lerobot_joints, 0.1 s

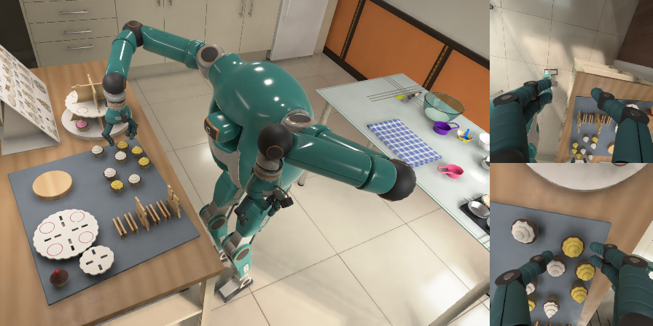R joints 74 80 -63 122 -91 84 48, 392 -274 70, 0 0 -100, -98 -19 0, 56, tips 0 -37 146, 12 36 147, -12 36 147. L joints 106 112 -66 123 -60 103 40, 298 380 288, 1 1 -100, 100 1 1, 60, tips 0 39 145, 12 -38 146, -12 -37 146. Torso joints 469. Base. Camera 721 754 981, -50 -53 -69, -80 58 13
{"right_j1.pos": 73.7, "right_j2.pos": 80.0, "right_j3.pos": -63.0, "right_j4.pos": 121.8, "right_j5.pos": -91.1, "right_j6.pos": 83.8, "right_j7.pos": 48.3, "right_grip.pos": 44, "right_thumb_x.pos": 0.0, "right_thumb_y.pos": -36.8, "right_thumb_z.pos": 145.6, "right_index_x.pos": 11.5, "right_index_y.pos": 35.7, "right_index_z.pos": 146.5, "right_middle_x.pos": -11.5, "right_middle_y.pos": 35.9, "right_middle_z.pos": 147.1, "left_j1.pos": 105.6, "left_j2.pos": 112.2, "left_j3.pos": -66.2, "left_j4.pos": 123.4, "left_j5.pos": -60.5, "left_j6.pos": 103.1, "left_j7.pos": 39.8, "left_grip.pos": 47, "left_thumb_x.pos": 0.0, "left_thumb_y.pos": 38.9, "left_thumb_z.pos": 145.4, "left_index_x.pos": 11.5, "left_index_y.pos": -38.0, "left_index_z.pos": 146.4, "left_middle_x.pos": -11.5, "left_middle_y.pos": -37.4, "left_middle_z.pos": 146.4, "t1.pos": 469.1, "forward.pos": 0.0, "left.pos": 0.0, "turn_left.pos": 0.0}

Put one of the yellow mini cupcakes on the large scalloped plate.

{"right_j1.pos": 72.7, "right_j2.pos": 79.9, "right_j3.pos": -63.3, "right_j4.pos": 121.9, "right_j5.pos": -92.1, "right_j6.pos": 83.0, "right_j7.pos": 48.3, "right_grip.pos": 44, "right_thumb_x.pos": 0.0, "right_thumb_y.pos": -36.9, "right_thumb_z.pos": 145.5, "right_index_x.pos": 11.5, "right_index_y.pos": 35.5, "right_index_z.pos": 146.4, "right_middle_x.pos": -11.5, "right_middle_y.pos": 36.0, "right_middle_z.pos": 147.0, "left_j1.pos": 105.6, "left_j2.pos": 112.1, "left_j3.pos": -66.2, "left_j4.pos": 123.4, "left_j5.pos": -60.5, "left_j6.pos": 103.1, "left_j7.pos": 39.8, "left_grip.pos": 48, "left_thumb_x.pos": 0.0, "left_thumb_y.pos": 38.6, "left_thumb_z.pos": 145.6, "left_index_x.pos": 11.5, "left_index_y.pos": -38.5, "left_index_z.pos": 146.6, "left_middle_x.pos": -11.5, "left_middle_y.pos": -37.7, "left_middle_z.pos": 146.4, "t1.pos": 469.1, "forward.pos": 0.2, "left.pos": -0.1, "turn_left.pos": 0.0}
